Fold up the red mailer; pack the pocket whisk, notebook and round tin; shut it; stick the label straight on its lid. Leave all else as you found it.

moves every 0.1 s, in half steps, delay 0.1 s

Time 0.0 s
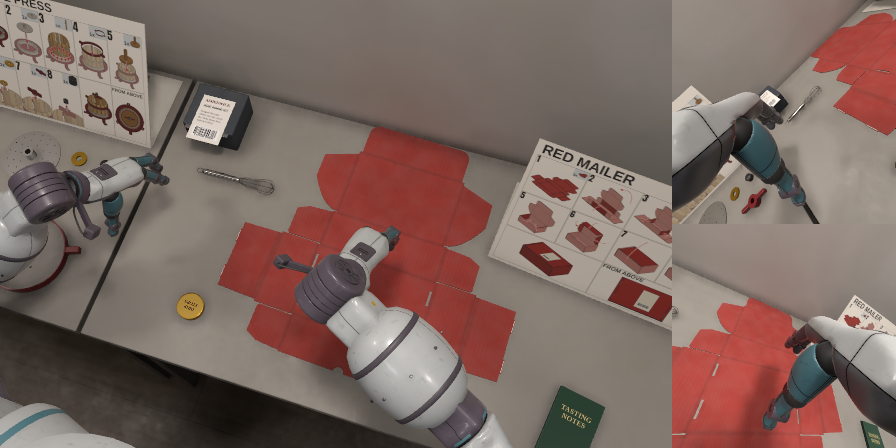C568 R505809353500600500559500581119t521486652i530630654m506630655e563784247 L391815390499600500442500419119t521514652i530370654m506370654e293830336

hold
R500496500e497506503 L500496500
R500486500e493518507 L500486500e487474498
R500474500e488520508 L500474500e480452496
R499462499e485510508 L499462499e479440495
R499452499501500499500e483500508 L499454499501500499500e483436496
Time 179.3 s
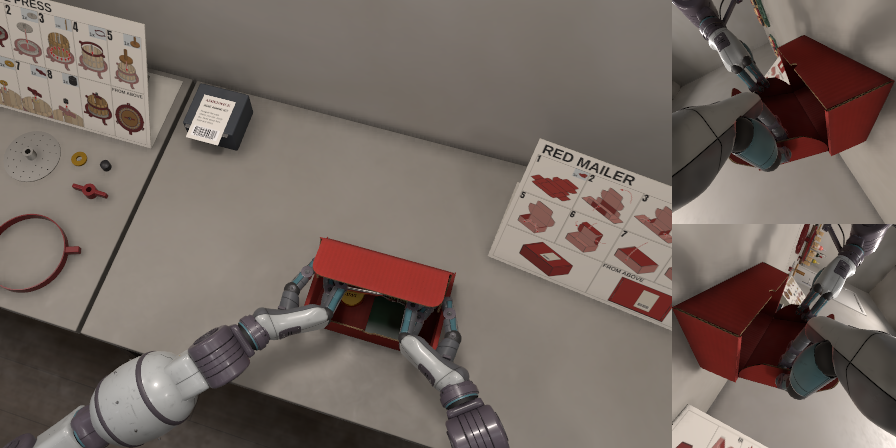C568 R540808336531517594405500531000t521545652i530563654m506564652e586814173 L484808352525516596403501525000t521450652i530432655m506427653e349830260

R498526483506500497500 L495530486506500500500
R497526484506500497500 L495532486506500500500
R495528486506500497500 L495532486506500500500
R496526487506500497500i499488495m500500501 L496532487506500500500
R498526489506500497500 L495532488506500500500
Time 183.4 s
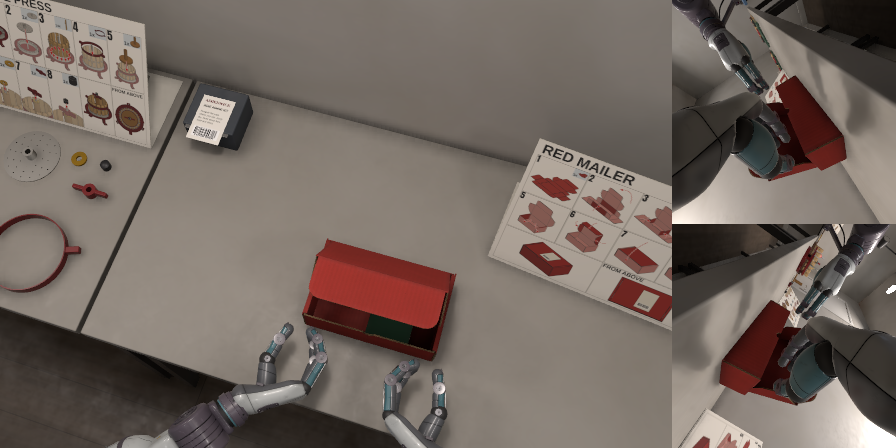C568 R533821306532505595405500532025t521535653i529580655m506580654e575814139 L474822324525506597403500525024t521465653i530420655m506420654e341834220

R541486477486498505500t500495500i500505500m500505500 L502482496484508501500t501492498i500506498m500502499
R552482472481498506500t500498500i500501500m500501500e563420484 L500480497480510502500t500498500i500503500m500502500
R562472476474498507500t500496500i500503500m500503500 L501476499476514503500i500499500m501500500
R566466487468496510500t500499500i500501500m500501500e594372515 L501474499471516504500t500497500i500501500m500501500
R556462509466494509500t500496500i500505500m500505500e593374540 L501474499471516504500t500500501i500501501m500502501
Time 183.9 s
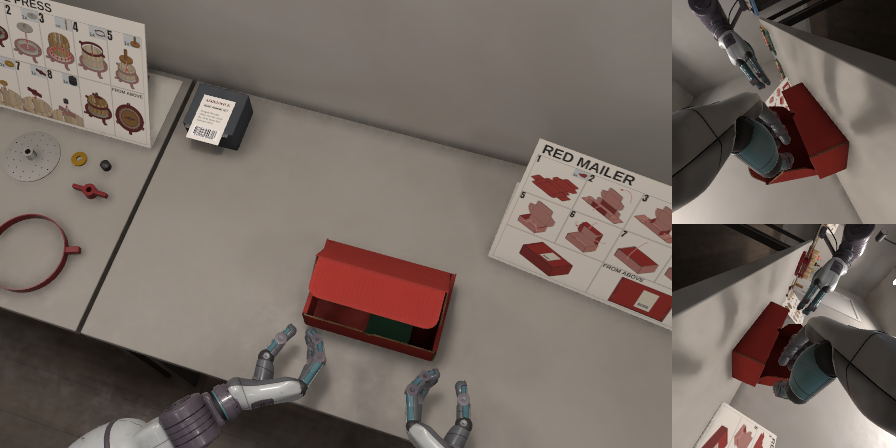C568 R544817300529521593405500530031t521532653i529583655m506584654e590796136 L475818322533520592406503533018t521461653i530423654m506421654e332827235

R545462526467494508500t500493500i500507500m500507500e576396561 L501476499473514503500t501500500i500499500m500500501
R539462532467496508500t500490500i500510500m500510500e557422564 L501476499474514501500t500495499i500503500m500502500e468438590
R538464536467496508500t500489500i500511500m500511500e535462563 L503476497474514501500t500498500i500502500m500502500e473436586
R532464541468494510500t500489500i500511500m500511500e512512564 L503474497474514501500t500501500i500499500m500501499
R529466544468492510500t500489500i500511500m500511500e496552573 L504476499474514501500t500496499i500502499m500503499
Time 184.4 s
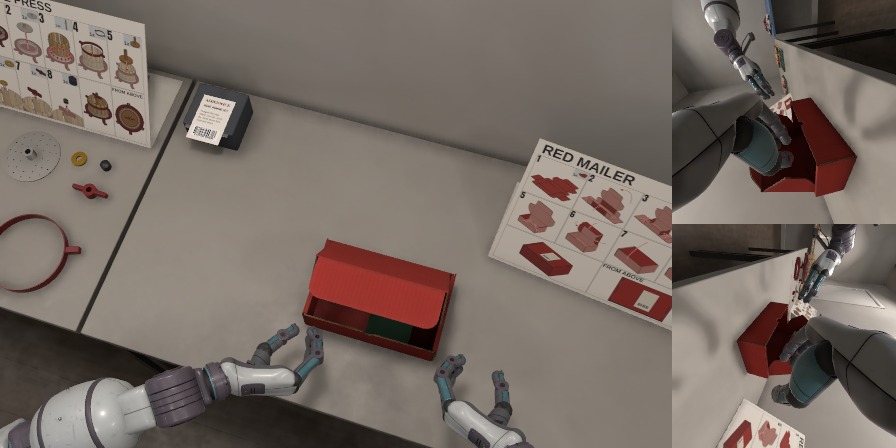C568 R556809305523551583403501526053t521522653i529595655m506595654e608772149 L476813321543542580410509543012t522457652i530425654m506423654e324812259

R528470552467490514500t500488500i500511500m500511500e482580594 L508474500473512500500t500500501i500502500m500502500
R526474565467490517500t500488500i500511500m500511500e471594623 L511472501470510497500t500498501m500504501
R523476576465490518500t500488500i500511500m500511500e460594647 L514472501469510496500i500502501m500504501
R517486587466488522500t501489500i500510500m500510500e452582665 L517474501469510496500t500498499i500501500m500501500
R512492597466486525500t500492500i500508500m500508500e457546668 L521472503469506493500t500499500m500501500
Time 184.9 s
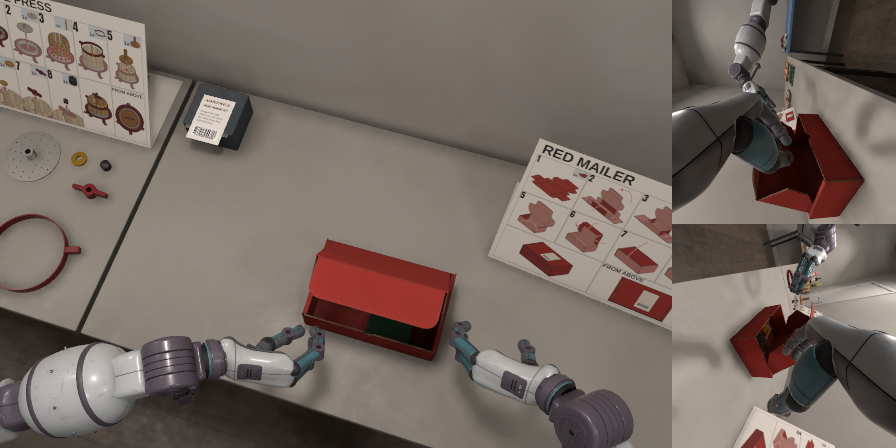C568 R563802319507575566402494517089t521503654i529613655m506613654e603791177 L478807319550560563415521548009t522456653i530427654m506427655e322800275

R510500604467486527500e464512669 L527474500469504490500m500501500
R511498608467486527500t500498500 L528474499468502488500t500495499i500504499m500503499
R504504604467484527500 L533476497468498486500t499500500i500499500m500501500
R498504599470486527500 L538476501467494484500t500501500i500500501
R480512585473488524500 L543474499466492483500i500500501
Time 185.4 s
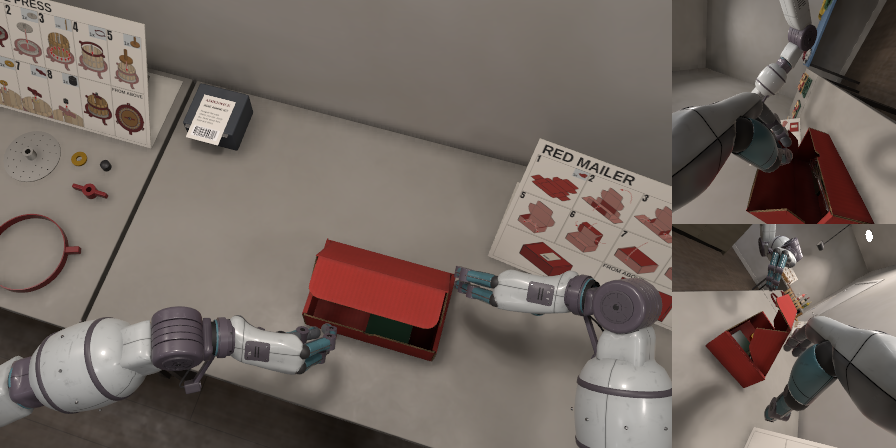C568 R565801345477589540404472507105t521495653i529621655m506621654e593795222 L486800318557570543418541541003t522453653i530429654m506430654e329801282

R461520567481490520500 L545472500466490483500
R442528549488492516500 L547472498466490483500
R427532533494496514500 L545472497466490480500
R422532524497496511500 L544474498466490480500
R420534518498496510500 L543478499468490483500
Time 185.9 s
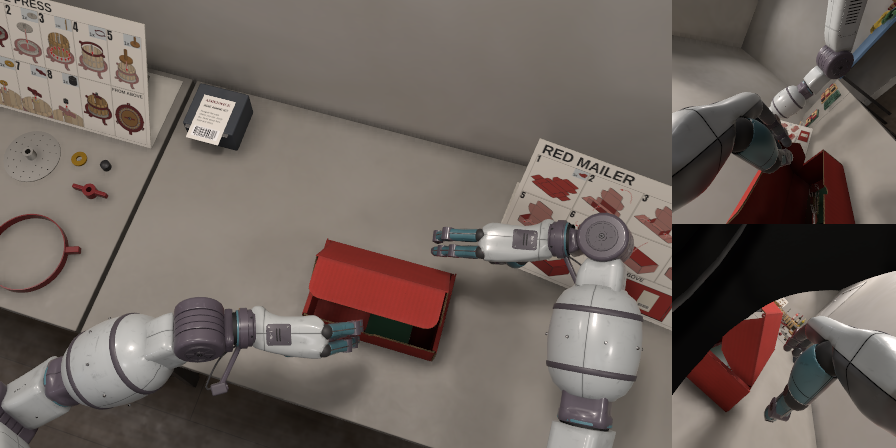C568 R553806361456587522411454503106t521495653i529621655m506621654e579792247 L498793317565572524424563516005t522455653i530429655m506429655e343812282

R418532520499496511500e462524518 L540480499470492484500
R418534520498496513500 L535484500474492486500
R420532518498496513500 L528492507482494489500
R418534520499496514500 L518502514489496494500
R425530519498496513500 L510506518
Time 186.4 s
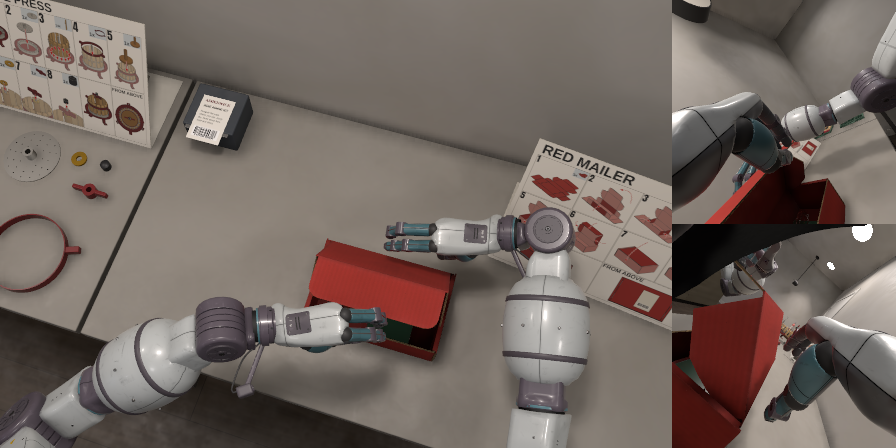C568 R531815366446582518417445501106t521495653i529621655m506621654e568799252 L508789317573568511432573493005t522455653i530429655m506429655e356822279

R434526516498496510500 L508510517
R453518507500498506500 L505510514
R470512500501500501500 L504510513
R485506492503502497500 L504510513
R491502490504504496500 L504510513
